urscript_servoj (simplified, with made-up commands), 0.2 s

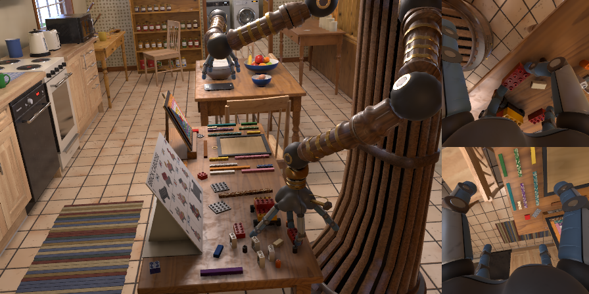R joints 29 66 79 95 -66 -102 -129, 259 -852 1074, 0 0 -100, 98 18 0, 195, tips 0 -110 179, 109 0 179, 0 109 179, -109 0 179. L joints 48 75 -135 109 55 -56 -30, 487 218 781, 0 0 -100, 31 95 0, 58, tips 0 39 178, 137 0 165, 0 -38 177, -138 0 165. Torso joints 483. Base. Camera 1150 1199 1598, -36 -85 -39, -91 41 -4
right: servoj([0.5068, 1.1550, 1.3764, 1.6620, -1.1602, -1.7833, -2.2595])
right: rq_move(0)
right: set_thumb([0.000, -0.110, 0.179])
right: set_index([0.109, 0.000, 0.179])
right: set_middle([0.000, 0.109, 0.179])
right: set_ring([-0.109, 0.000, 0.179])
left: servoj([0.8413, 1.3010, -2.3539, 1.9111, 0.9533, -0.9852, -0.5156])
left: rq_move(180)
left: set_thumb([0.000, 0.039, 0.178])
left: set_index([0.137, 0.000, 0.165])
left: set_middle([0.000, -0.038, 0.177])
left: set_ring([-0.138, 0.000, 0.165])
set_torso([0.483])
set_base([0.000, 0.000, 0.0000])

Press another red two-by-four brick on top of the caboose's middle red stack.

left: servoj([0.8427, 1.3057, -2.3510, 1.9197, 0.9551, -0.9895, -0.5129])
left: rq_move(200)
left: set_thumb([0.000, 0.018, 0.168])
left: set_index([0.129, 0.000, 0.170])
left: set_middle([0.000, -0.008, 0.163])
left: set_ring([-0.131, 0.000, 0.170])
set_base([0.000, 0.000, -0.0004])
